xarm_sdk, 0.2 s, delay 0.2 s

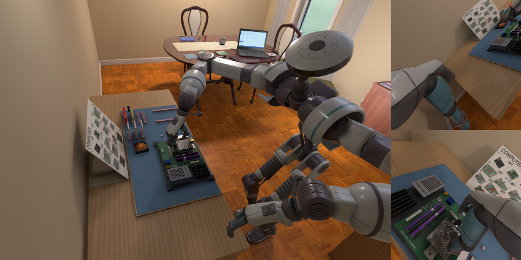R 635 -201 117, -22 -5 -97, 92 31 -23, 33, tips 23 21 138, 24 95 140, 8 54 93. L 558 415 237, -1 1 -100, -94 34 1, 119, tips 22 14 152, 30 -130 154, 6 -130 154. Base. Camera 918 674 949, -31 -72 -63, -94 33 9
right.set_servo_cartesian([635.1, -200.9, 116.7, -166.9, -1.3, 108.4])
right.set_gripper_position(239)
right.move_thumb(23.2, 21.0, 138.3)
right.move_index(23.6, 95.2, 140.1)
right.move_middle(8.3, 54.3, 92.9)
left.set_servo_cartesian([557.5, 415.4, 236.5, 179.5, 0.3, -109.9])
left.set_gripper_position(850)
left.move_thumb(21.5, 13.7, 151.9)
left.move_index(29.9, -129.7, 153.6)
left.move_middle(5.8, -130.2, 154.5)
base.move(0.0, 0.0, 0.0)

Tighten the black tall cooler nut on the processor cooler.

right.set_servo_cartesian([620.7, -195.1, 119.2, -158.0, -0.1, 107.8])
right.set_gripper_position(347)
right.move_thumb(21.9, 10.4, 153.6)
right.move_index(21.6, 106.3, 154.9)
right.move_middle(8.0, 53.8, 92.5)
left.set_servo_cartesian([557.4, 415.3, 236.6, 179.6, 0.3, -109.9])
